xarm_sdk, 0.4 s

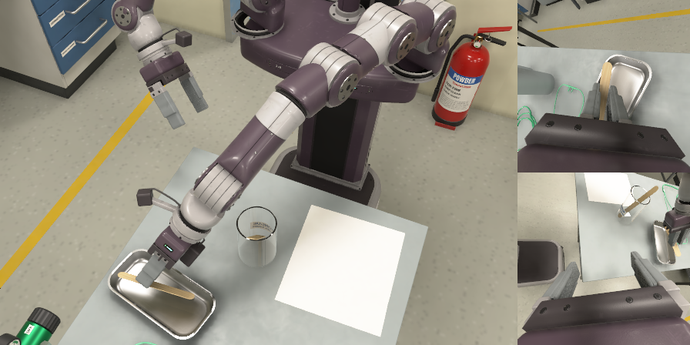R 392 -198 143, 30 64 -71, 92 2 40, 94. L 716 -113 68, 52 -42 -74, -84 -9 -54, 17. Camera 1015 242 893, -56 -26 -79, -40 91 -1
right.set_servo_cartesian([392.0, -198.4, 142.6, 150.7, -35.3, 109.0])
right.set_gripper_position(850)
left.set_servo_cartesian([715.7, -112.6, 68.0, -143.9, -23.4, -100.1])
left.set_gripper_position(153)

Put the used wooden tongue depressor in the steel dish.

right.set_servo_cartesian([392.0, -198.2, 142.7, 150.7, -35.2, 109.0])
left.set_servo_cartesian([716.2, -111.5, 65.7, -144.0, -23.4, -100.1])
left.set_gripper_position(99)
